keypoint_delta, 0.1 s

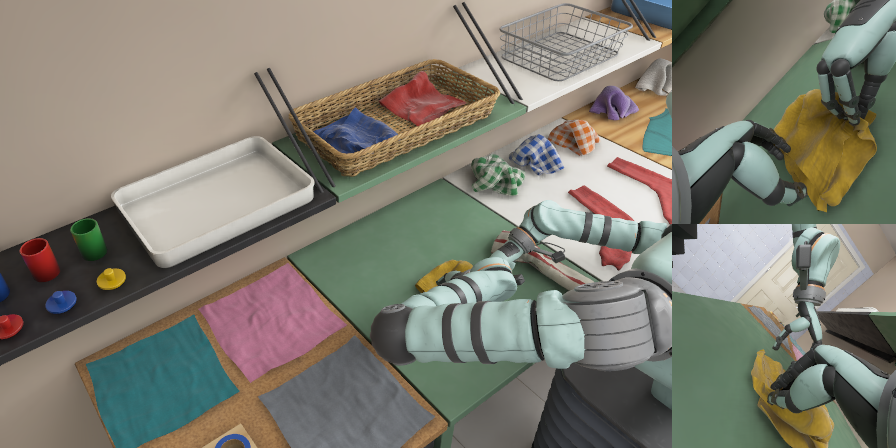R 312 1001 943, -37 90 -22, -77 -43 -47, 0, tips 13 30 105, 17 42 105, 3 39 106. L 227 988 890, 1 100 8, 54 6 -84, 42, tips 11 -12 104, 19 -66 106, 3 -66 105. Base. Camera 1028, -3 65 76, 100 4 0

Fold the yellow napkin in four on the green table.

R500500500503502503497498498t501517494i500490496m501494497 L511499496494500497503502492t501500501i500500500m499500501 B500500500
